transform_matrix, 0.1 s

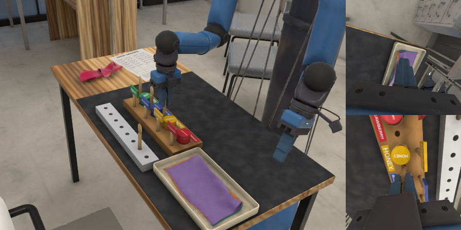R 459 -86 114, 0 0 -100, 100 -4 0, 11. L 412 384 188, 40 6 -91, 90 12 41, 0. Base. Camera 1084 809 790, -50 -67 -56, -82 57 6
right matrix: 0.037 0.999 -0.003 0.459 0.999 -0.037 0.001 -0.086 0.001 -0.003 -1.000 0.114; gripper: 0.011
left matrix: -0.133 0.905 0.405 0.412 0.991 0.121 0.056 0.384 0.002 0.408 -0.913 0.188; gripper: 0.000
base: 0.000 0.000 0.000

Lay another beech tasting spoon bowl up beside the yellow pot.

right matrix: 0.038 0.999 -0.003 0.460 0.999 -0.038 0.001 -0.087 0.001 -0.003 -1.000 0.112; gripper: 0.008
left matrix: -0.133 0.905 0.404 0.412 0.991 0.121 0.056 0.384 0.002 0.408 -0.913 0.188
